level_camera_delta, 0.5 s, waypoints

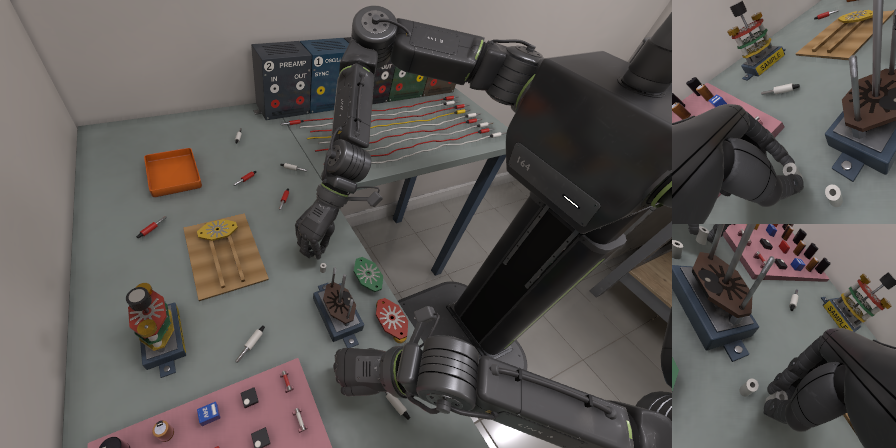R 16 578 448, 4 100 -3, -64 0 -77, 5, tips 13 28 105, 18 44 106, 3 47 106, -11 41 102, -24 42 92. L 78 581 221, -1 95 32, 100 1 -1, 2, tips 13 -29 104, 13 -49 106, 5 -37 56, -8 -34 50, -18 -33 45. Base. Camera 619, 7 73 68, 100 -9 0

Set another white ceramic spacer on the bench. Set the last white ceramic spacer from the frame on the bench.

R501524501500500500495t501505499i500501499m500499499r500500500l500500500 L500521500500500500499t501492498i501508497m500500500r500500500l500500500 B500500500
